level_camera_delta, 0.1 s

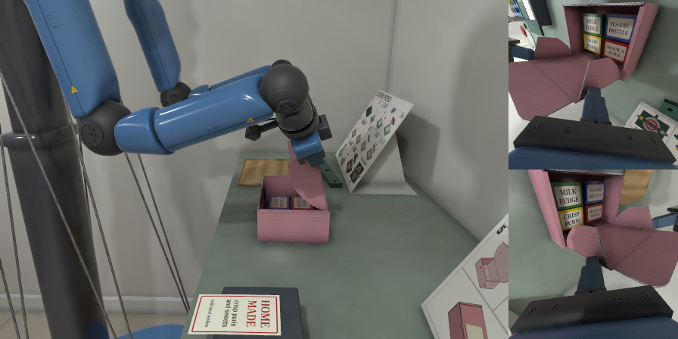R 123 206 704, 35 69 64, -13 -64 76, 0. L 138 207 947, 25 69 -68, 23 64 73, 0. Base. Camera 401, 0 31 95, 100 1 0

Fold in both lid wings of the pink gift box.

R475514505498500486501 L475513499500500485500 B500500500
